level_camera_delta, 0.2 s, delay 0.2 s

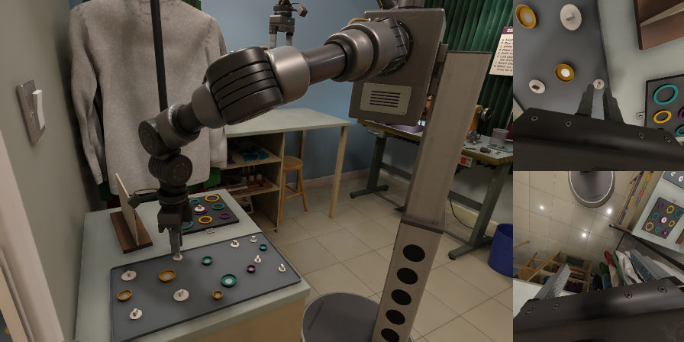R 89 16 1168, 0 100 0, -52 0 -86, 110. L -182 457 610, 0 100 0, -2 0 100, 18. Base. Camera 504, 1 38 92, 100 -3 0

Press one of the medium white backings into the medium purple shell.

R499500500 L499501501 B500500500
